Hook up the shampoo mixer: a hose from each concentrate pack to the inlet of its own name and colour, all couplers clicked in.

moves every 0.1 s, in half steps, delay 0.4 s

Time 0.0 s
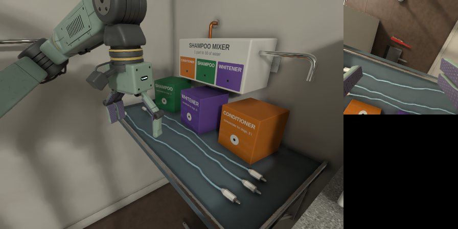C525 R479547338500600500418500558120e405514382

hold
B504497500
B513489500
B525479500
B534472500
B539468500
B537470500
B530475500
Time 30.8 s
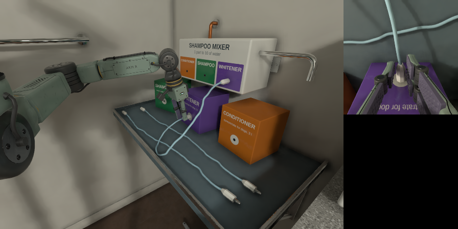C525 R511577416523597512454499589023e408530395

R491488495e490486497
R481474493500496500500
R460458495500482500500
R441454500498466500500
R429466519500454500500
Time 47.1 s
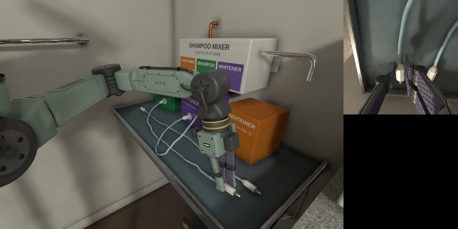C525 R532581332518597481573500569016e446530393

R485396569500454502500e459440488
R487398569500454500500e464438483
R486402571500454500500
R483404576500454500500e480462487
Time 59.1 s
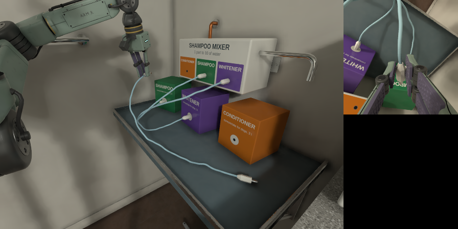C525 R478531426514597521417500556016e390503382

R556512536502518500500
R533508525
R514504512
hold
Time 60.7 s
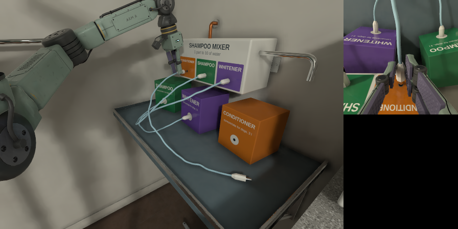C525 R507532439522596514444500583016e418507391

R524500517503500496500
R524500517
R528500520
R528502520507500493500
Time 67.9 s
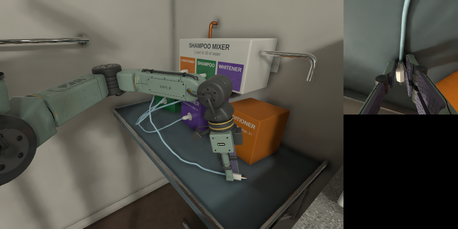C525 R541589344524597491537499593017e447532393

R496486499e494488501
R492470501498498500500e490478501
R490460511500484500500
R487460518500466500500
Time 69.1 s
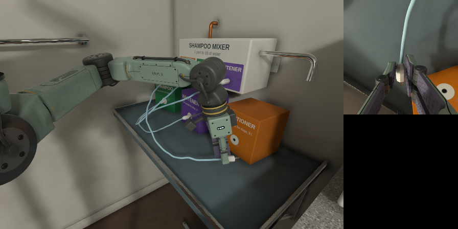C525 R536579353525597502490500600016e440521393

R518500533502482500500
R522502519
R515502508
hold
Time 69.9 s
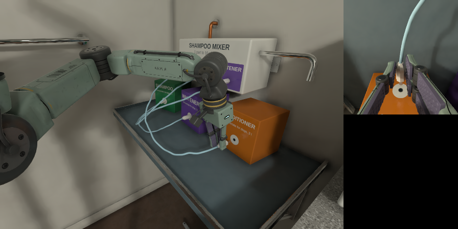C525 R538577365522597512452500588016e441518392

R519500511
R519500511500500500500
R519500511
R519500511e513494496
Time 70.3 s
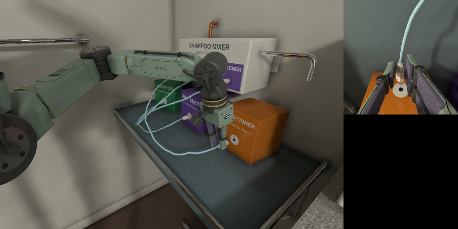C525 R539577365522597512452500588016e442519392

R519500511
R519498511
R523498511503500496500
R523498511
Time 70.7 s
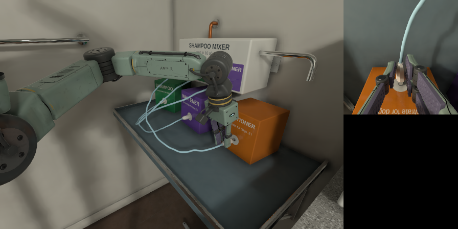C525 R543577367522597512452500588016e444519392

R523498511503500494500
R519500511
hold
hold
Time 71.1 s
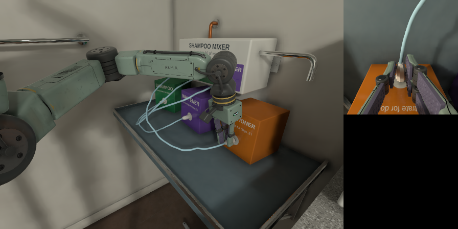C525 R545577369521597512452500588016e448519391

hold
hold
R513498508
R522498513500500498500
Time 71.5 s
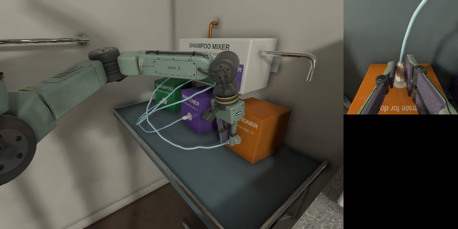C525 R547577370521597512452500588016e448519391

R530498516
R534498519
R532498518
R528498514
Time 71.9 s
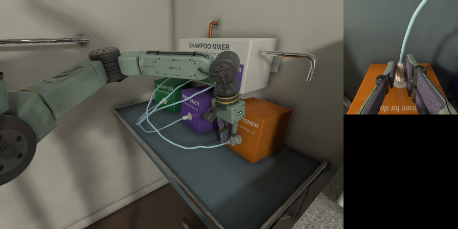C525 R548577370521597512453500588016e449519391

R527498506503494494500
R527496498503490494500
R527496492503488494500e519492491
R527496492501490494500e519492491
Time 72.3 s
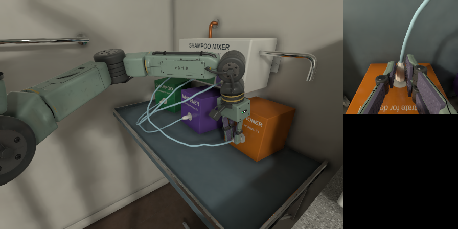C525 R553578373520597511453500588016e453520390

R529496498501494494500
R529498506
R528498514
R528496518503500492500
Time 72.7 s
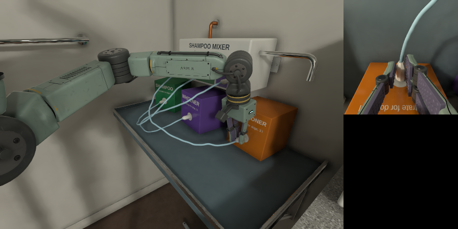C525 R556578372519597514446499584016e457520388

R530496518
R526498518505500491500
R526498518
hold
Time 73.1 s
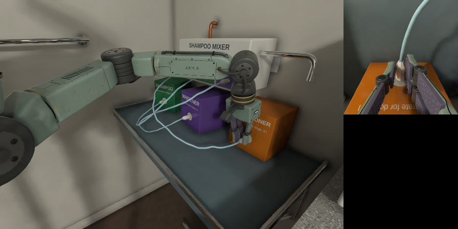C525 R558578371518597513445499583016e460520387

hold
R513498510503500490500
R500498502503500492500
R496498497
R496498497500502498500
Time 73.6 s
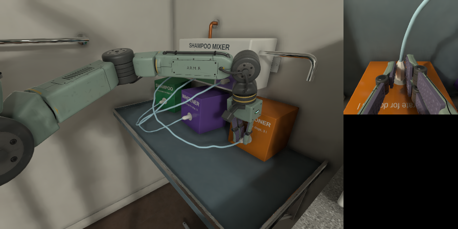C525 R559577371518598513444499583016e461520386

R496498497
hold
hold
R498498498
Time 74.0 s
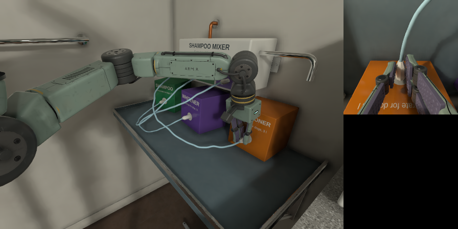C525 R559578371521597514444500583016e459520387

R500498500500500500516
hold
hold
hold
R500500500
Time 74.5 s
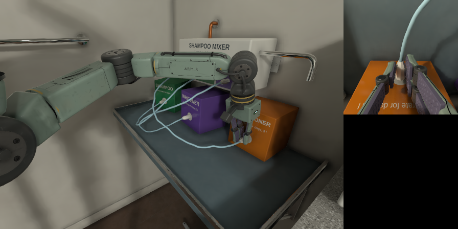C525 R559578371521597514444500583016e459520387

hold
R498498500
R493490495e494486499
R485476490
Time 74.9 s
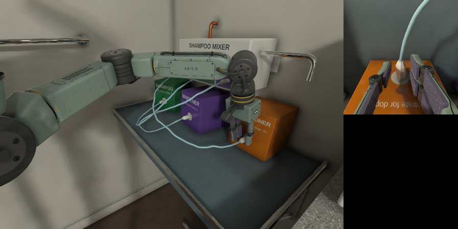C525 R559577371521597514444500583032e459520387

R471452478
R460434468500500500539
R457426458e472456498
R456424450e477452493
R455422443e479452491
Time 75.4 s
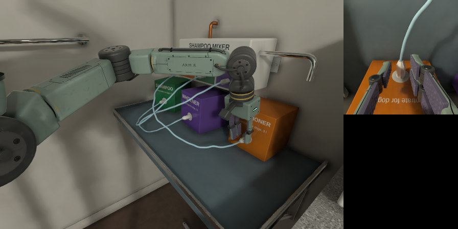C525 R556574370521597514444500583032e458518387

R457428444e489474494
R461434448e498494498
R468444457
R478458469
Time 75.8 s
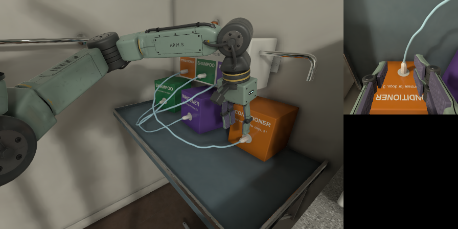C525 R546556359521597514444500583054e451507386

R487474480
R493490491
hold
hold
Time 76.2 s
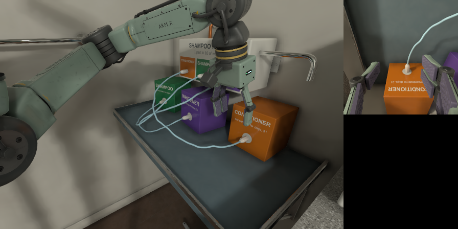C525 R539544350521597514444500583071e450505386

hold
hold
hold
hold
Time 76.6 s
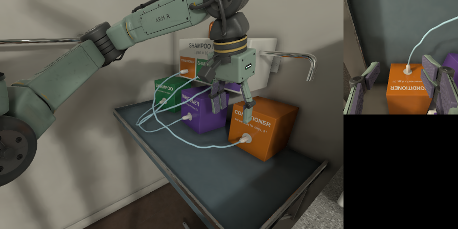C525 R538542349521597514444500583071e450504385

hold
hold
hold
hold
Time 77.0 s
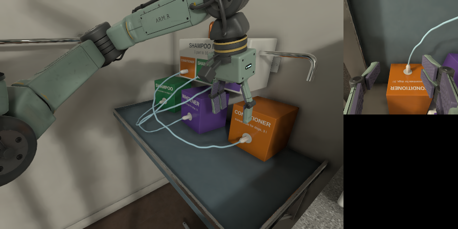C525 R538542349521597514444500583071e450504385

hold
hold
hold
hold
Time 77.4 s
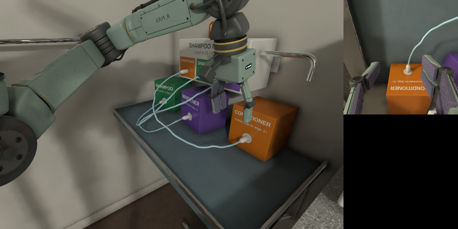C525 R538542349521597514444500583071e450504385

done
